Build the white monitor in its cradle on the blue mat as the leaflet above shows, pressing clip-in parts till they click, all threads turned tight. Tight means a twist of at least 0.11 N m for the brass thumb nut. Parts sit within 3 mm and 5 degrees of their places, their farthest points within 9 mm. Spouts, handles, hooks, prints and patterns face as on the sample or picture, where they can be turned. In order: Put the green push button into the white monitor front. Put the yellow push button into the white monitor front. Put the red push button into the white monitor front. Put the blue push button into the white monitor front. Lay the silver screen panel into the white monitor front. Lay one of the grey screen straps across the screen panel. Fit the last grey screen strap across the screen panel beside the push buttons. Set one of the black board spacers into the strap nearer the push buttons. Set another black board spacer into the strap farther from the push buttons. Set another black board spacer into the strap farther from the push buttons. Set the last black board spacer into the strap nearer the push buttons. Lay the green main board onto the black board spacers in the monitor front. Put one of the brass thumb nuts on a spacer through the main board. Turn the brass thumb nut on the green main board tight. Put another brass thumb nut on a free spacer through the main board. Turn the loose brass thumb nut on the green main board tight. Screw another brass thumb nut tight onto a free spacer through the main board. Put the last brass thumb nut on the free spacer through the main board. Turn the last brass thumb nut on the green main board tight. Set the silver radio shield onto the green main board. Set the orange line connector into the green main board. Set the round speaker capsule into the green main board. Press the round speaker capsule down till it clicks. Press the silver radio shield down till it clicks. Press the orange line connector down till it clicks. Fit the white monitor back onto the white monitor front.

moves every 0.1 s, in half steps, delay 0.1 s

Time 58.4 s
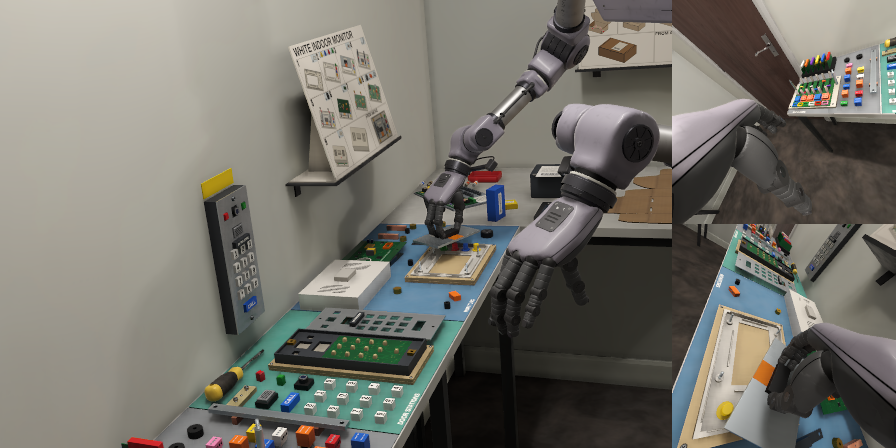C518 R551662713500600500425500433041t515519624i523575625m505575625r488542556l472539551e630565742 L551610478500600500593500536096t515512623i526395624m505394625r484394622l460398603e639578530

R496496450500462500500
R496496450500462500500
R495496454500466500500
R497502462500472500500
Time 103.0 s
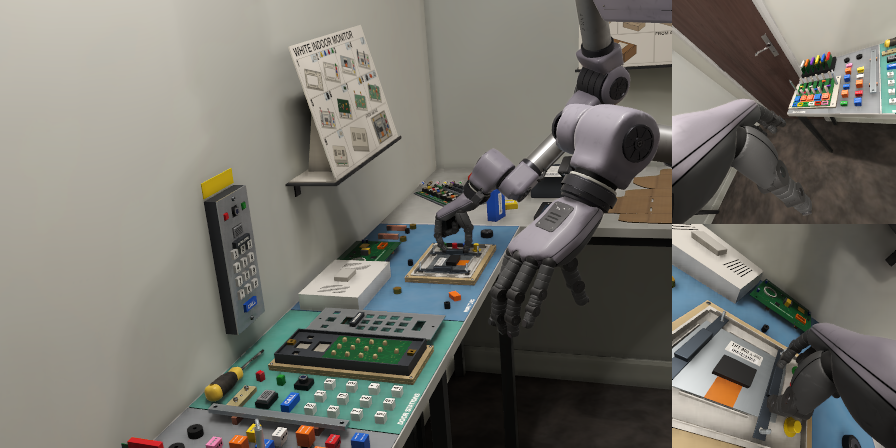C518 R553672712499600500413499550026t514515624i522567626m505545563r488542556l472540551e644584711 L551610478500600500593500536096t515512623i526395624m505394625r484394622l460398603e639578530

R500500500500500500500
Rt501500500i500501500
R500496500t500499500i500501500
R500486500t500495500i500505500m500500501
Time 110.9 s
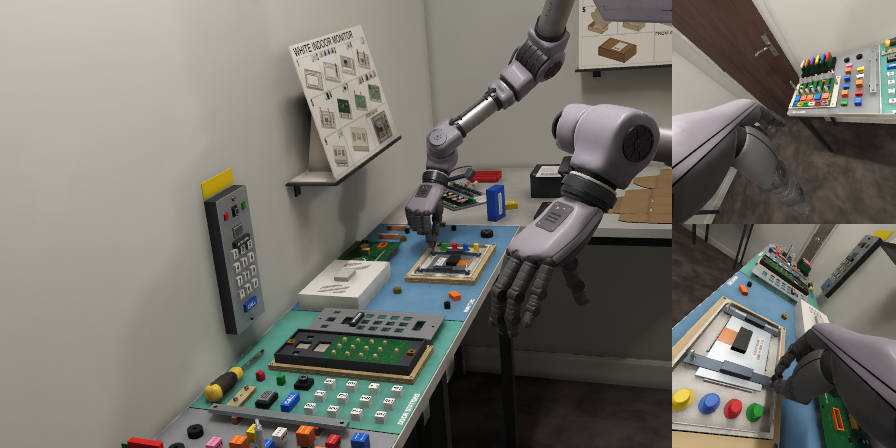C518 R540668717499600495439496421000t514537624i521558626m505544565r488541558l473539554e615569738 L551610478500600500593500536096t515512623i526395624m505394625r484394622l460398603e639578530

R500516500
R500518500
R500516500
R500510500t502506498i499492497m500501500r500501500l500501499
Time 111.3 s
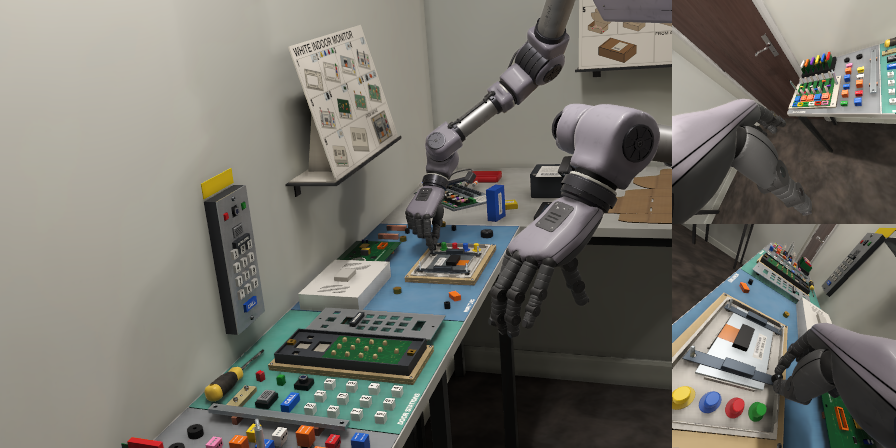C518 R540671717499600495439496421000t514537624i521558626m505544565r488541558l473539554e614572736 L551610478500600500593500536096t515512623i526395624m505394625r484394622l460398603e639578530

hold
R498500500
hold
hold
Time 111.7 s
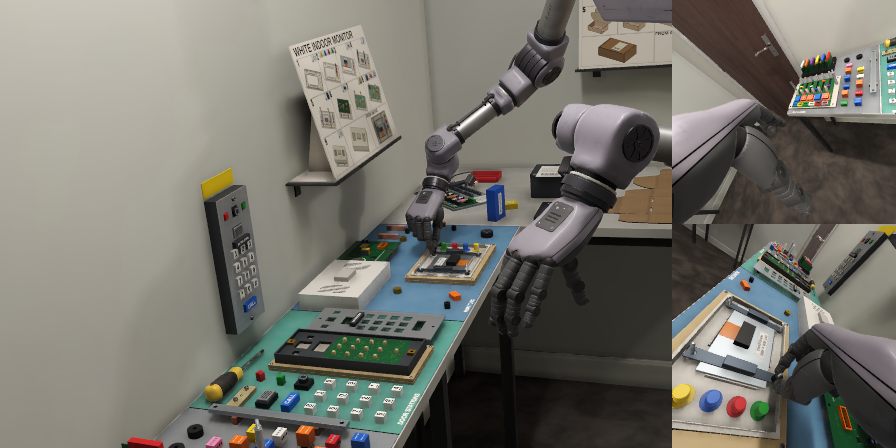C518 R540672717499600495439496421000t515536624i521558625m505544565r488542558l472539553e614572735 L551610478500600500593500536096t515512623i526395624m505394625r484394622l460398603e639578530

hold
R500500500500502500500t501503499i500497499
Rt499500500i500499500
Rt500499500i500501500
hold
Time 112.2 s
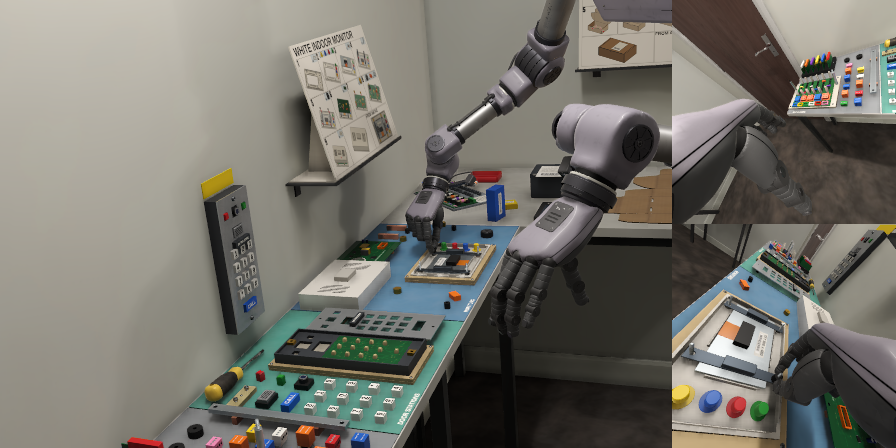C518 R540672717499600495438496421001t514535624i521559626m505544565r488542558l472539553e614572735 L551610478500600500593500536096t515512623i526395624m505394625r484394622l460398603e639578530

Rt500499500i500501500
R500496500t500499500i500501500
R500484500t500495500i500505500
R500474496500498500500t501494500i501505500m500499504r500499504l500499503
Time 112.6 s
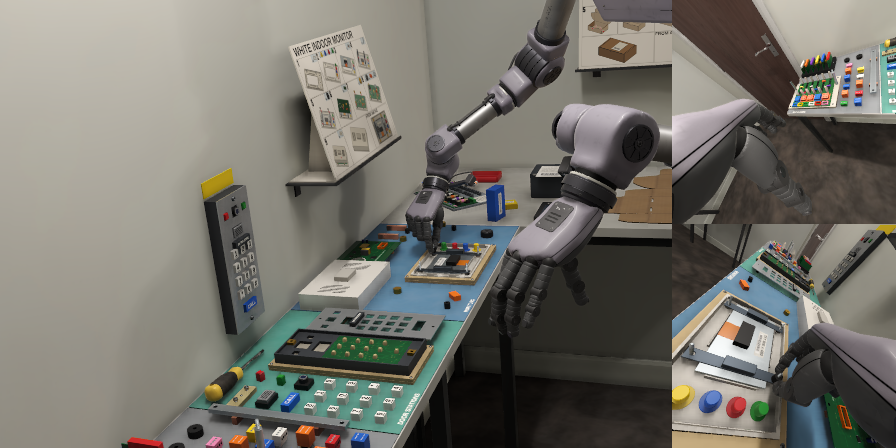C518 R540672717499600495438496421003t514534624i522560626m505544565r488542558l472539553e615571736 L551610478500600500593500536096t515512623i526395624m505394625r484394622l460398603e639578530

R499470474502496500500m500500506r500499505l500499504
R497474444502496500500m500500506r500499505l500499505
R498484418500494500500m500500505r500499504l500499504
R496492402500494500500
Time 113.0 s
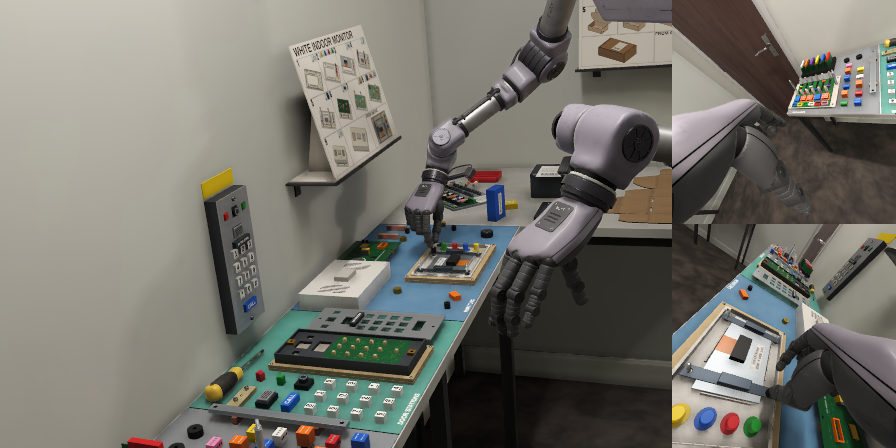C518 R540666709499600496440497420011t515529624i522565626m505544571r489541564l473538557e619572735 L551610478500600500593500536096t515512623i526395624m505394625r484394622l460398603e639578530

R494496396502494500500
R496498396502494500500m500500501r500500501
R496498396502492500500
R496498396502492500500
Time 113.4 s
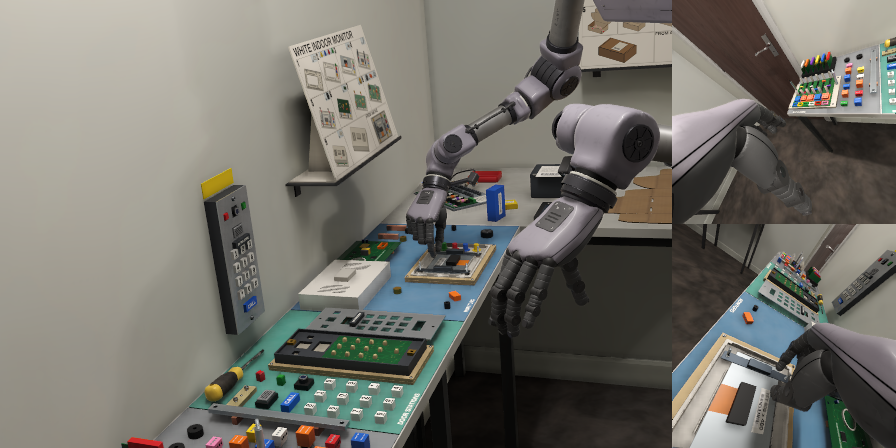C518 R539665687499600497444498417011t515528624i522565626m505544574r489540566l473538559e622583720 L551610478500600500593500536096t515512623i526395624m505394625r484394622l460398603e639578531

R494496398502494500500
R494496398502494500500
R496498398502492500500
R496498400502492500500
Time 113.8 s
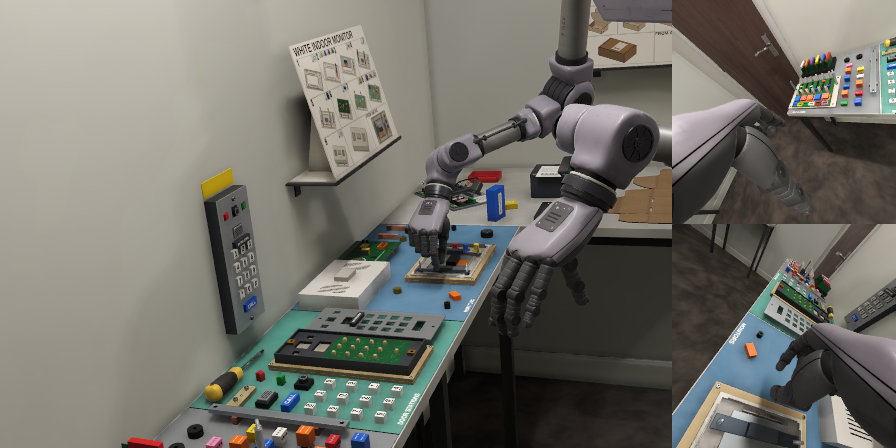C518 R538665665500600499449499414011t515528624i522565626m505544574r489540566l473538559e623590700 L551610478500600500593500536096t515512623i526395624m505394625r484394622l460398603e639578531

R496498402500494500500
R496502414500496500500
R497518440502496500500
R498532464
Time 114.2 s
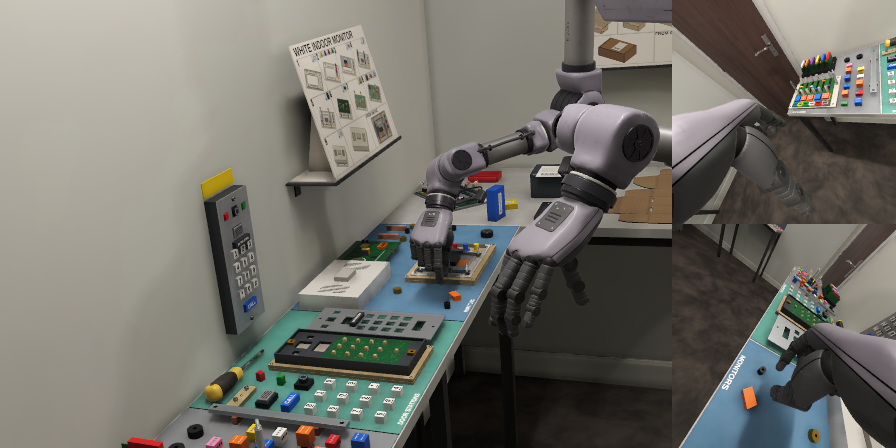C518 R538665645500600500452499412011t515528624i522565626m505544574r489540566l473538559e622593683 L551610478500600500593500536096t515512623i526395624m505394625r484394622l460398603e639578531

R500538484500498500500
R500532496
R500518502
R500506502
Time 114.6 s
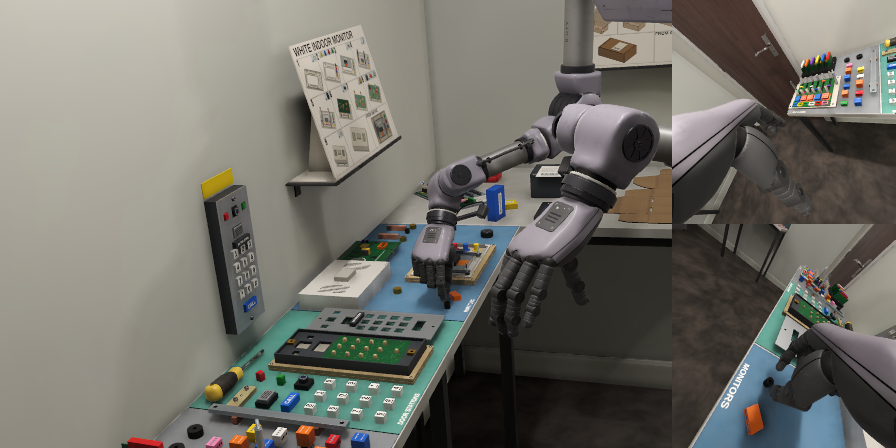C518 R538672642500600500453500412011t515528624i522565626m505544574r489540566l473538559e619593680 L551610478500600500593500536096t515512623i526395624m505394625r484394622l460398603e639578531

R500502500
hold
hold
hold
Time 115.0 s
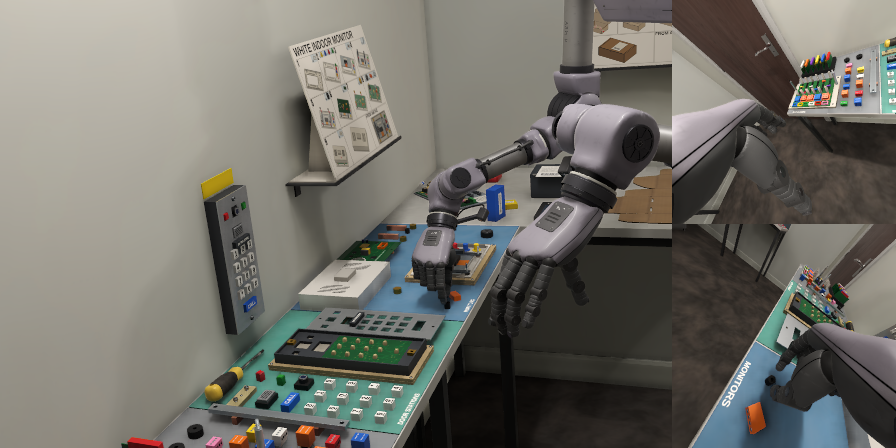C518 R538673642500600500453500412011t515528624i522565626m505544574r489540566l473538559e619593680 L551610478500600500593500536096t515512623i526395624m505394625r484394622l460398603e639578530

R502508498
R502516498
R502520498
R500518500
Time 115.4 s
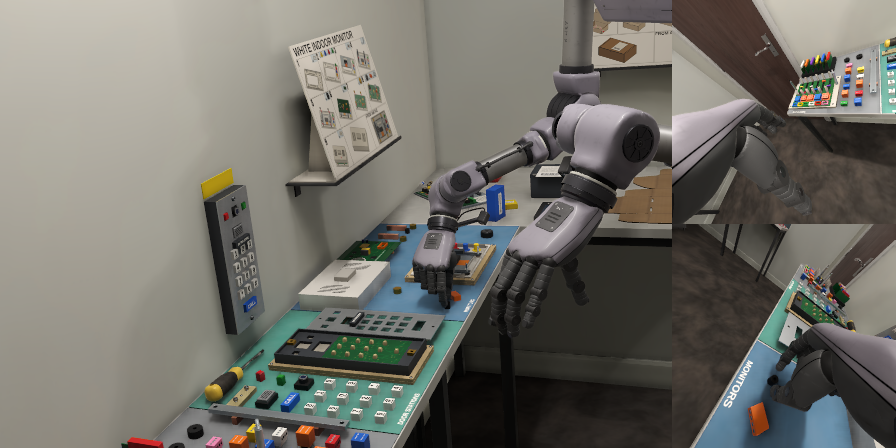C518 R538675642500600500453500412011t515528624i522565626m505544574r489540566l473538559e618593679 L551610478500600500593500536096t515512623i526395624m505394625r484394622l460398603e639578530

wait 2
R500500500
hold
Rt500502500i500497500
Rt500505500i500494500
